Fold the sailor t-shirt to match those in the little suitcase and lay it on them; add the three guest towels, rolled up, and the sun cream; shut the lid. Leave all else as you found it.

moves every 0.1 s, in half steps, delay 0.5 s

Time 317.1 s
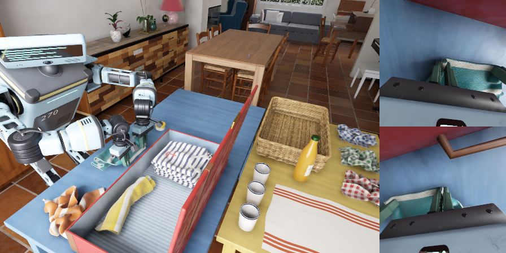C533 R439684450503600508456509410004e370629409 L454685485496600492456491411010e444630565

R488438507540500483500e453510463 L491440504463502520500e497510557
R488440507540500483500 L492440506463500520500e495510554
R489442505539504486500 L492440503465496523500e493514548
R491442504539508489500 L492444503467492526500
R491446504540510491500 L492446503470490527500
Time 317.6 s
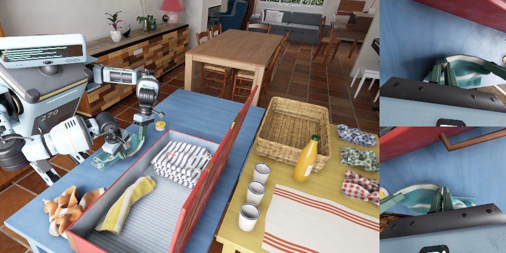C533 R437672451515594530459534415004e361630400 L452673486486594470458467415010e445630577

R491444504541510492500 L494444505470490527500
R491444504544510493500 L492444503468492528500
R492442503544508493500 L494444502468494528500
R492444503542506494500 L495444504470494530500e489522525
R492444506542506497500 L494444505474494532500e491518521
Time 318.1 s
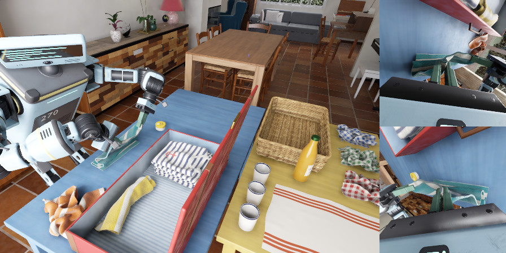C533 R434654452530572563464569438004e347635391 L450655487469572438473430433010e443635593

R495448504537512513500e485504493 L495448504488488538500e495506514
R497452502532516531500e492484493 L496454501505484544500e499490506
R498454501531516539500e496478495 L497454500513484548500e502480503
R498456501532516544500 L497454500514484549500
R498456501529516543500 L498456501515486548500
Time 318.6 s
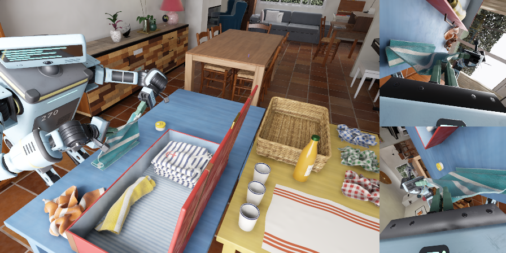C533 R431638453539541582465590472004e340643388 L448639488460541418499410455010e440641600

R498456501529514543500 L497454502517486550500
R498456501532512544500 L497456502517488550500
R498456501532512544500e496476495 L497456500515488551500e502476503
R498454501531512542500 L497456500515488551500e502470503
R497456500530512545500 L498456501517490550490e501478502
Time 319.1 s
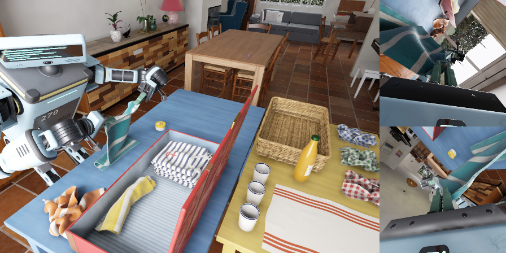C533 R430625454542527587437578506004e339638387 L447626488458527414543422454010e440637601

R500470500529510546500 L498470501518490549500e502494496
R502484499523510545500 L500486500521490546500e502498493
R502494499513506528500 L502496499514494529500
hold
R500502500501500502500 L500500500
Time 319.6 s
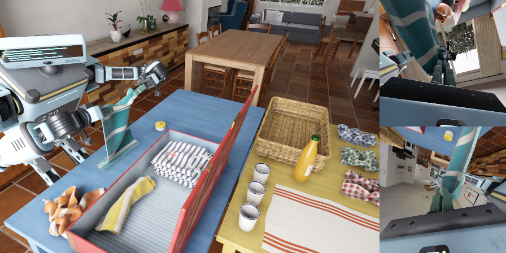C533 R430613454543519588415542532004e338632386 L446614489457519412578458453006e441631602

hold
hold
L500500500501500502500
hold
hold
